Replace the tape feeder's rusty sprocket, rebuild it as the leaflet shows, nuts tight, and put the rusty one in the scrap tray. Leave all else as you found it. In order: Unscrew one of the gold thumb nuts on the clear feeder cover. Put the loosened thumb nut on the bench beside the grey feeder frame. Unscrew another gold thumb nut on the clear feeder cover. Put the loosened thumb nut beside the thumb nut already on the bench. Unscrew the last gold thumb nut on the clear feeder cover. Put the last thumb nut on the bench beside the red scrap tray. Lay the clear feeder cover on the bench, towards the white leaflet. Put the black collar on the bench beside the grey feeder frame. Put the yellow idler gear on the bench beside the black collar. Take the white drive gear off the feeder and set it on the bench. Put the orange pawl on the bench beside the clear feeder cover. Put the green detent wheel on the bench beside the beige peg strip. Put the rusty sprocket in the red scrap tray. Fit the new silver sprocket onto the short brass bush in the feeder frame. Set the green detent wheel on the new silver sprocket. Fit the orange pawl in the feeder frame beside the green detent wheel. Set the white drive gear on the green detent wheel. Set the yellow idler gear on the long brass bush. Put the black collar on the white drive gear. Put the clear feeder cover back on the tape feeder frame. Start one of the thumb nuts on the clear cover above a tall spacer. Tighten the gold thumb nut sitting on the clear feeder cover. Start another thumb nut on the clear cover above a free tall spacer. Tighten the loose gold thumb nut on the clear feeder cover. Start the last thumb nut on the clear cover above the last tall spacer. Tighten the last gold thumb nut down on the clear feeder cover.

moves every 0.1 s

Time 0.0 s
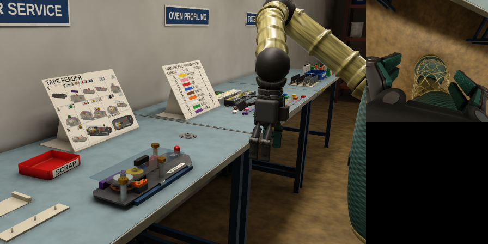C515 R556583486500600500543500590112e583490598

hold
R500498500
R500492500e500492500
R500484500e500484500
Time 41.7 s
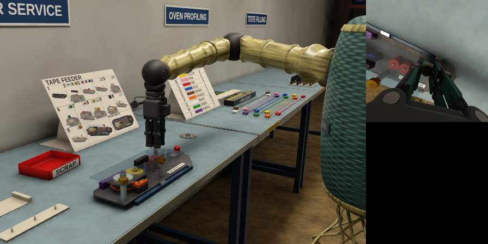C515 R477598556500600500525500597022e552525650

R500499500500449500500e500502500
R500499500500451500500
R501498499500456500500
R501497499500468500500e500502500
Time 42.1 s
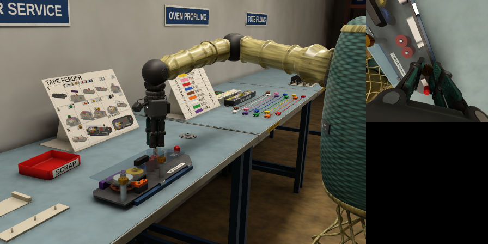C515 R477598556500600500454500589022e552525650

R500498499500484500500
hold
hold
R500493500
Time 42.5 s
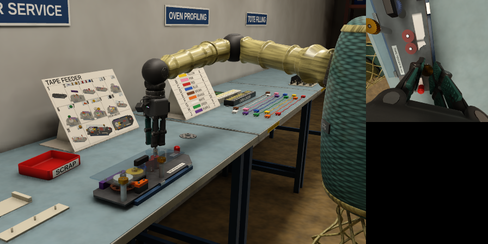C515 R477597556500600500442500581022e552526650

R500487500500504500500
R498485501500521500500
R494487502501541500500
R490492505500551500500e498495498
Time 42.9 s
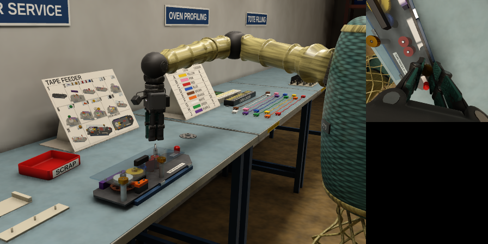C515 R476592557500600500471500596022e552523650

R487498506500553500500e497500498
R486501508500554500500e497500498
R486502507500554500500e496499497
R486502507500554500500e496499497
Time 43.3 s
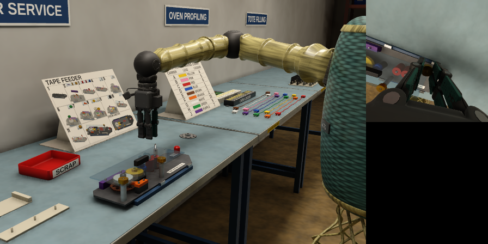C515 R470592560501600500550500587022e551522649

R487502507501554500500e496498497
R486502507501555501500e496498497
R486502507500555501500e496500497
R487502507500555501500e496500497
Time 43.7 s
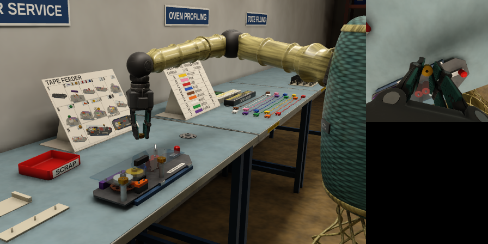C515 R463593563500600500598500521022e549522647

R487503507500554500500e496499497
R489507505500553500500e496499497
R493512503501551500500e497502498
R496519502501538501500e496507498
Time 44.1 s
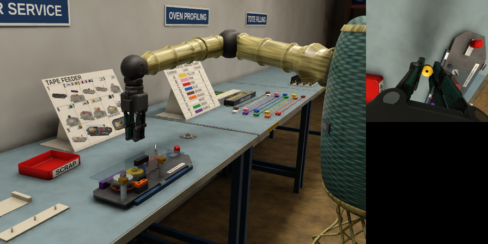C515 R459596565501600500583499444022e547522646

R499528501500518501500
R501535500
R500537499
R500531499
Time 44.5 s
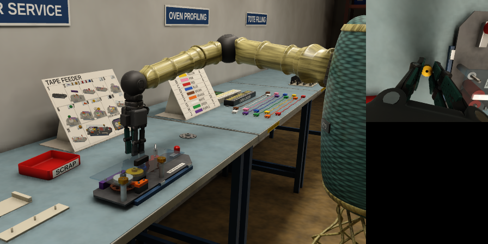C515 R458611565500600500573500431022e545527645

R501520499
R501510499
hold
R500501500
